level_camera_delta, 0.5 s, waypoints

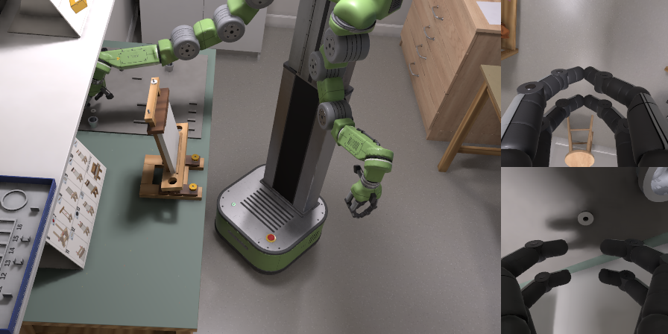R -489 1521 1606, -33 93 19, -51 0 -86, 31, tips 19 -23 131, 18 23 130, -18 23 130, -18 -23 130. L 499 1428 1073, 0 100 0, 96 0 28, 0, tips 19 5 146, 18 -8 146, -18 -7 146, -18 6 146. Base. Camera 1579, 7 76 65, 100 -10 0

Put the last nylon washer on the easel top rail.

R499505506500500500501t500500500i500500500m500500500r500500500 L500500500500500500500t500497499i500504498m500503498r500497498 B500500500
